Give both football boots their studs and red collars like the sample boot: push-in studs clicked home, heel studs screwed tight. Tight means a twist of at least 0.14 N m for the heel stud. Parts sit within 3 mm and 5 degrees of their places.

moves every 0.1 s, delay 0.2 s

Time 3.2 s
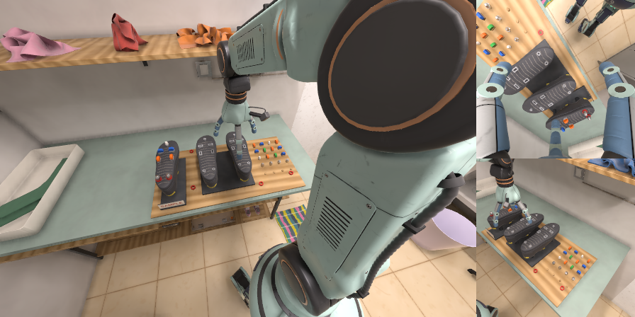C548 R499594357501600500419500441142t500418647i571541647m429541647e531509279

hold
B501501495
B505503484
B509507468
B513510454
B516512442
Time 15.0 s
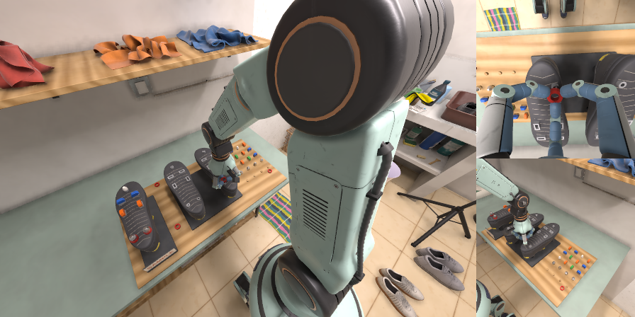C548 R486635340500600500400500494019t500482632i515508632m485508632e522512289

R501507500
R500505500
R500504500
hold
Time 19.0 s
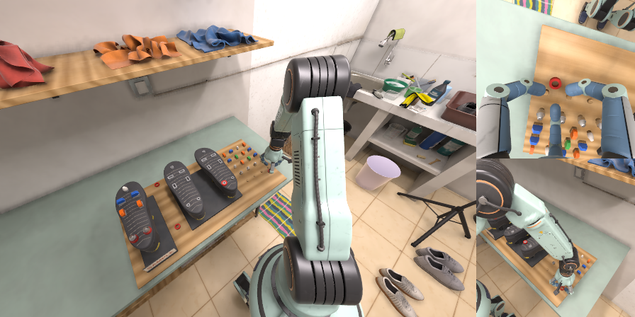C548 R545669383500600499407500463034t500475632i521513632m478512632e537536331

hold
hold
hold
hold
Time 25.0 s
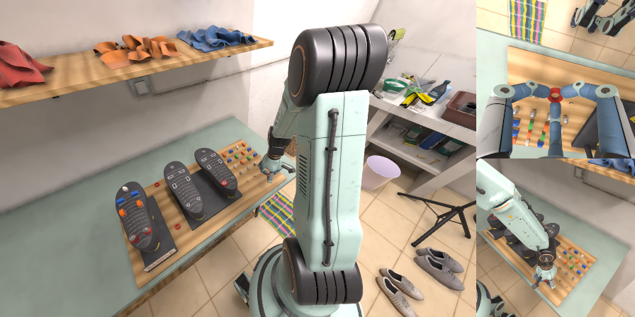C548 R537653361500600500407500463019t500482632i515508632m485508632e533520310

R464464486
R458472484
R453479483
R452487483499499501500
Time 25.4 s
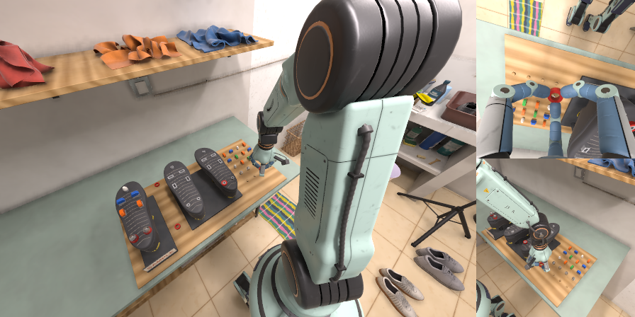C548 R521636356501600501407501464019t500482632i515508632m485508632e529513294

R452493483
R459499485
R467502488
R477504492t500503498i496497497m503497498
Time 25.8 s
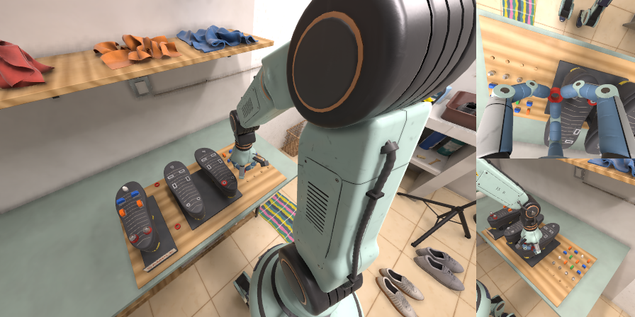C548 R502632349501600500407501463019t500482632i515508632m485508632e526511289

R488505496
R495505499
hold
hold
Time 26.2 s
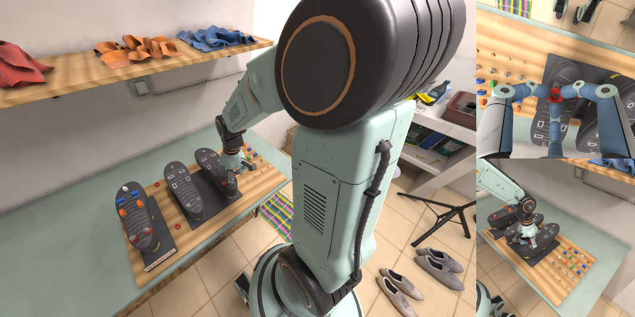C548 R495634347500600500407500463019t500482632i515508632m484508632e524512290

hold
hold
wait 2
R499501500501500497500
R499503500502500495500
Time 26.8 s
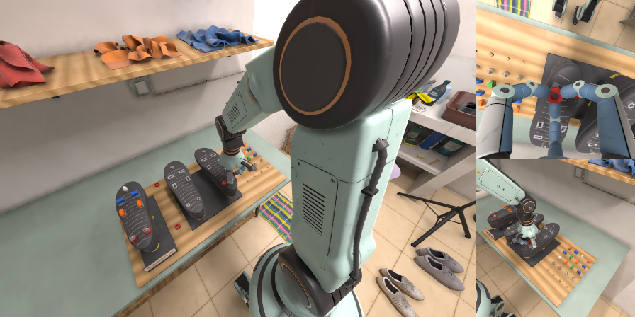C548 R495634347500600500407500463019t500482632i515508632m484508632e524512290

R499506500502500497500
R500508500
R500507500
R500507500
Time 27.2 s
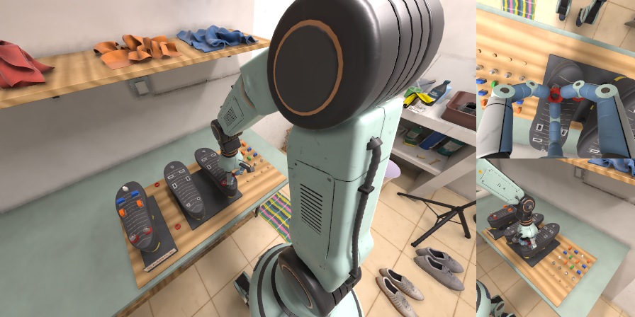C548 R495637347504600502407505463019t500482632i515508632m484508632e522513291

R500506500
R500504500
Ri496497498m504499498
hold
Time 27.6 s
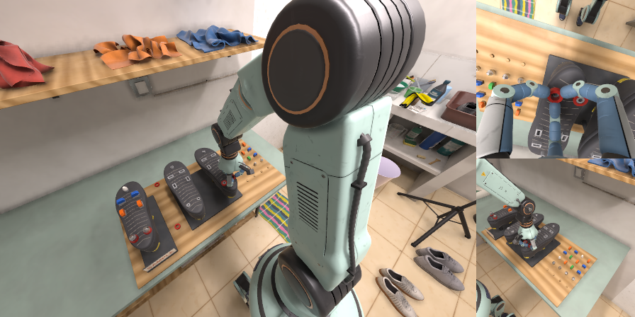C548 R495639347504600502407505463019t500482632i515508632m484508632e521514293

R500500500
hold
hold
R500501500
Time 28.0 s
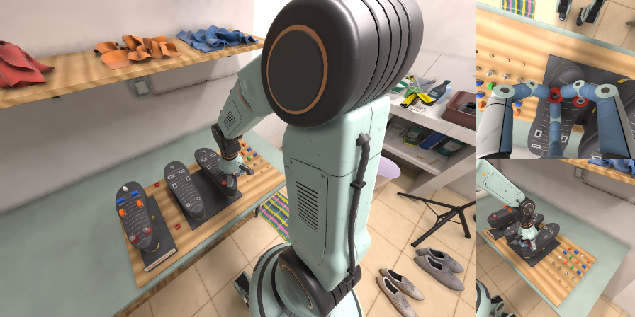C548 R495639347504600502407505463019t500482632i515508632m485508632e521514293

R500503500
R500503500
R500502500
hold
hold
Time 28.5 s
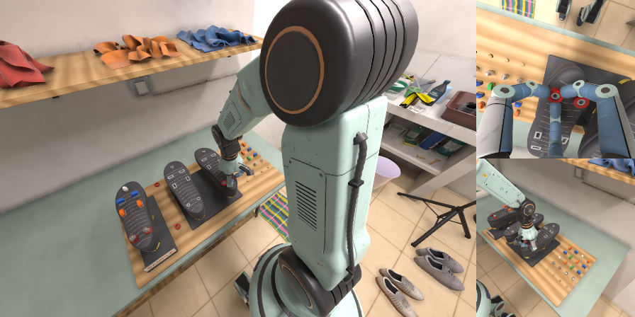C548 R495640347504600502407505463019t500482632i515508632m485508632e521514294

Rt500502499i497498499m502498499
R500499500t500501500i499499500m501499500
Rt500499500i501501500m499501500
R500499500t500497500i503502500m497502500
R500497500t500495499i504502499m496503499
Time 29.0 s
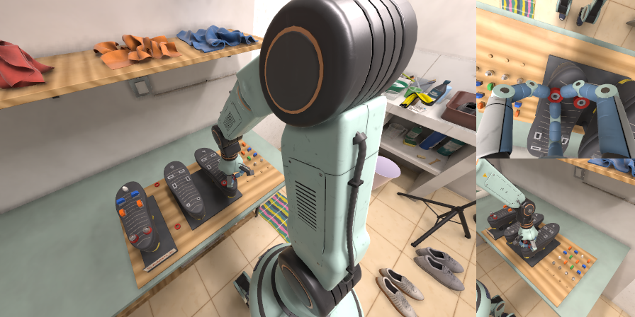C548 R495640347504600502407505463020t500482632i515508633m484508632e521514293

R500494500t500494500i506504500m495503500
R500490500i504503500
R498486500t500498501
R491484501
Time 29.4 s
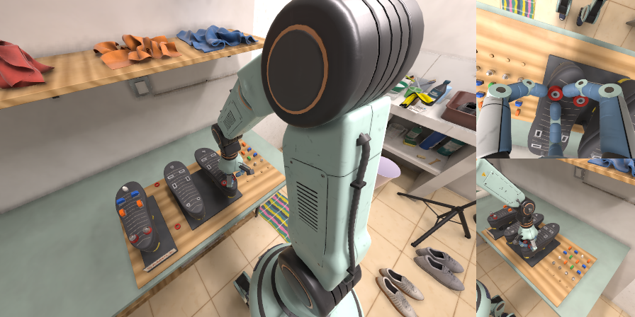C548 R495638347504600502407505463031t500476632i520511632m480511632e522513292

R480484503
R466487505
R453489507
R445492508
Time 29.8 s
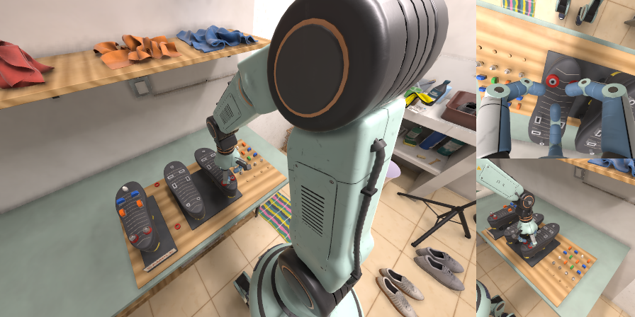C548 R488631348504600502407505463034t500475633i522512632m479512632e520513291

R440494509
R440496509
R440497509
R440498509
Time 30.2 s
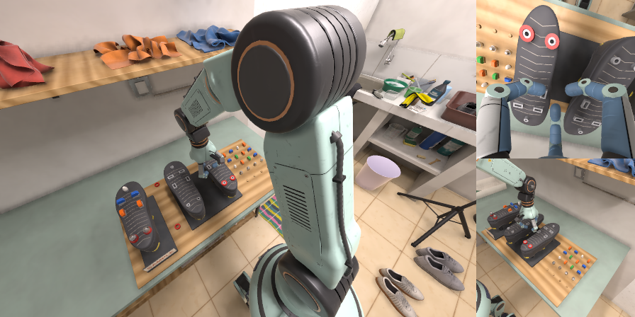C548 R464628352505600502407505463034t500475633i522512632m479512632e509519298

R439498509500501501500
R439499509500503501500
R439500509500505501500
R439500509500507502500
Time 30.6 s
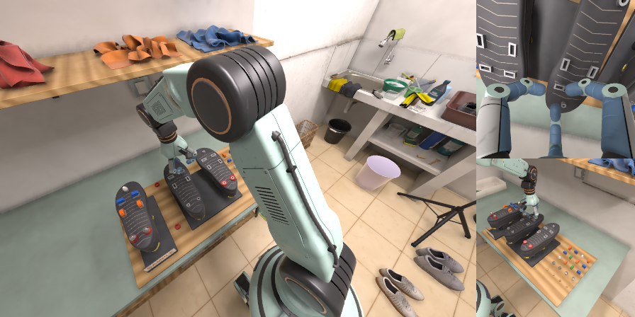C548 R437626356505600502407506464034t500475633i522512632m479512632e493531305

R441503509500508502500
R448517508500509502500
R455534507500509502500
R468548506501509502500
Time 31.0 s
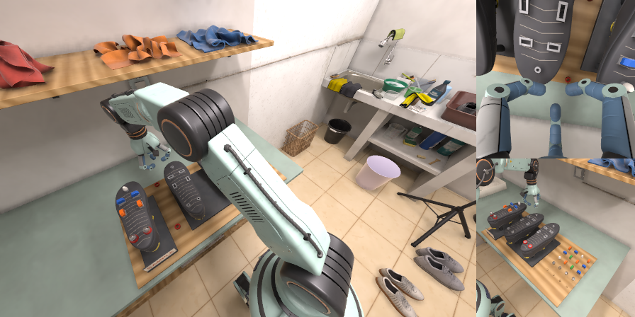C548 R410628360504600501403504475034t500475633i522513632m479512632e475552310

R480557504501510502500
R490557503500510502500
R495555502500510502500
R497545502500509502500
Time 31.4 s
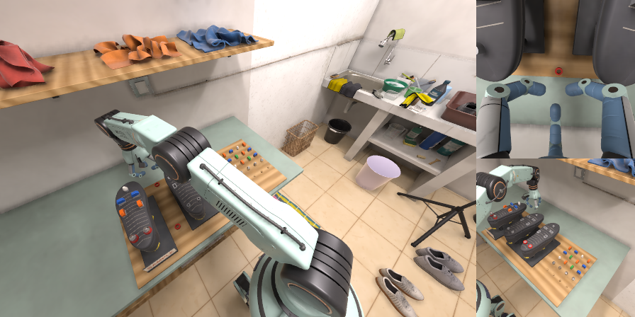C548 R398649362503600501401503489034t500475633i522513632m479512632e466573314

R498537499500508502500
R500523500501507502500
R501512501500506501500
R500504501
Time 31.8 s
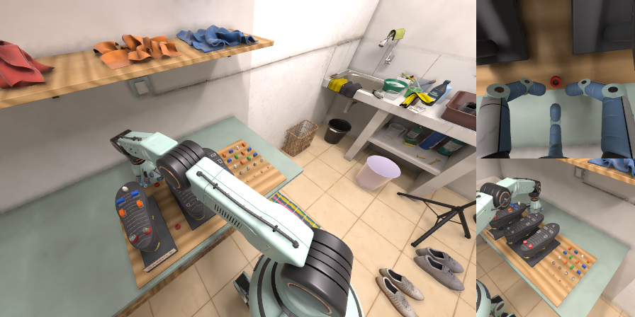C548 R397667362501600500400501502034t500475633i521512632m479512632e465580315

hold
R500500500
hold
hold
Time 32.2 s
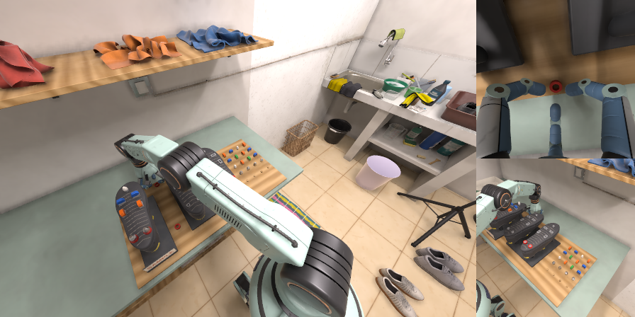C548 R397669362500600500400500506034t500475633i522512632m479512632e465581315

hold
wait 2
R500507501
R499513501
R499515501
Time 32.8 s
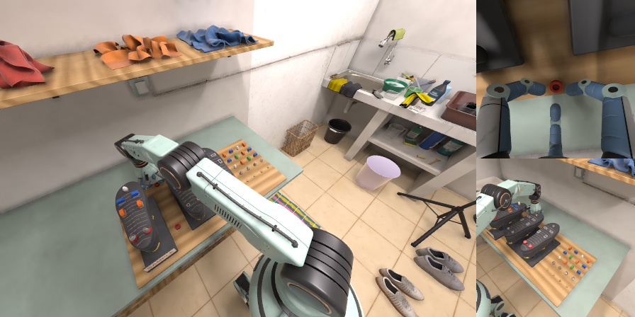C548 R397670363500600500400500506034t500475633i522512632m479512632e465581316

R500514501501500500500
R500510500
R500507500
hold
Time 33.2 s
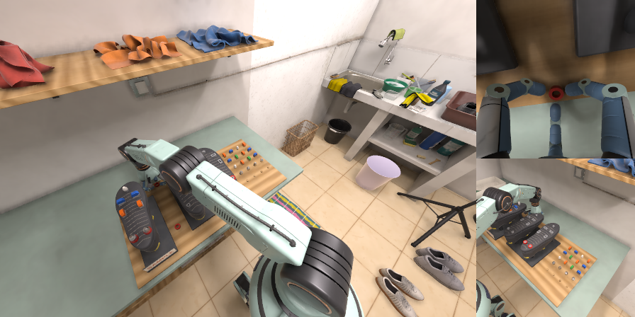C548 R397676363500600500400500506034t500475633i522512632m479512632e464585316

R500501500
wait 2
Rt500506500i496498500m504498500
hold
Rm504498500
Rt500503500i496498500m504498500
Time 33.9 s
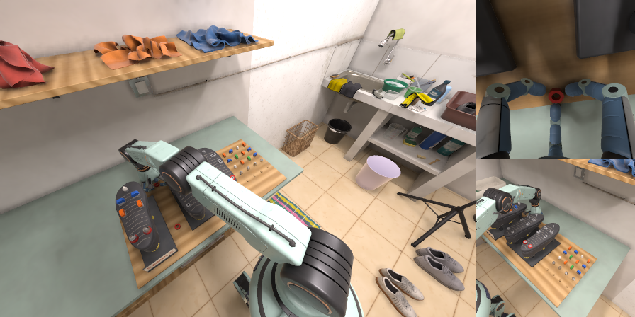C548 R397676363500600501400500506029t500478632i520512632m480511632e464586316

Rt500503500i496498500m504498500
Ri496498500m504498500
Rt500499500i500499500m501500500
Rt500500499i498498498m503499498
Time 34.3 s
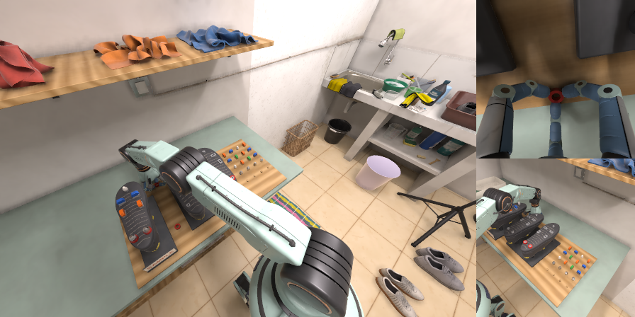C548 R397676363500600501400500506020t500482632i516510632m484509633e464585316

Rt500502498i496498497m504498497
hold
Rt500503499m504498498
hold
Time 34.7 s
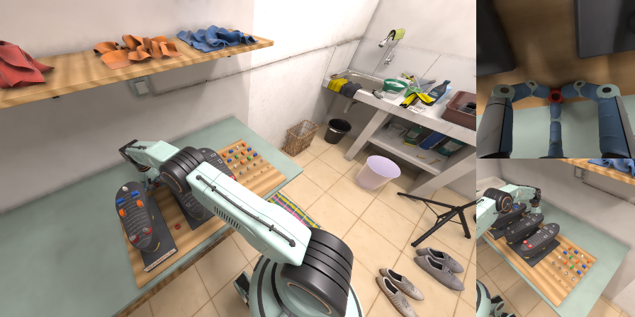C548 R397677363500600501400500506019t500482632i516509631m485509632e464586316

hold
Ri496498498
R500499500
R500496500
R500493500
R500491500
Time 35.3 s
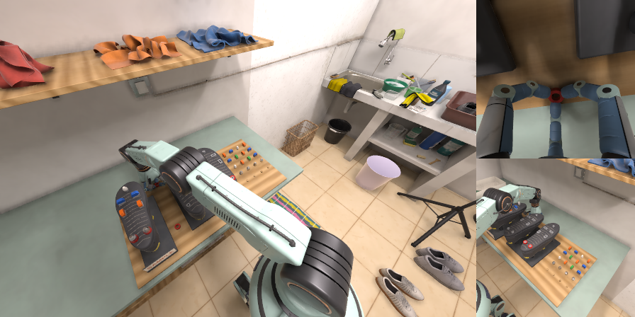C548 R397676363500600501400500506019t500483632i516509632m485509632e464585316

R500489500
R500487500
R500482500
R500477500
